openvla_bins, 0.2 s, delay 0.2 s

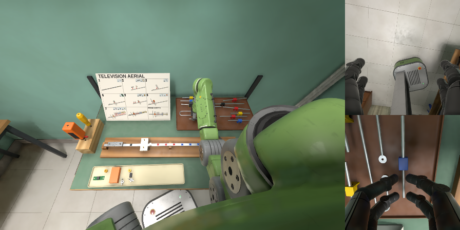R 145 7 849, 0 57 82, 1 82 -57, 11, tips 19 -13 147, 18 14 147, -18 14 147, -18 -14 147. L -485 609 330, 0 57 82, -15 -81 57, 126, tips 18 74 147, 18 -74 147, -18 -74 147, -18 74 147. Base. Head -25 55. Camera 754, 0 -57 -82

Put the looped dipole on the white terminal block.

128 131 132 128 128 128 23 128 128 128 128 128 128 128 128 128 128 128 128 128 128 128 128 128 128 255 128 128 128 128 128 128 128 128 128 128 128 128 128 128 128 128 128
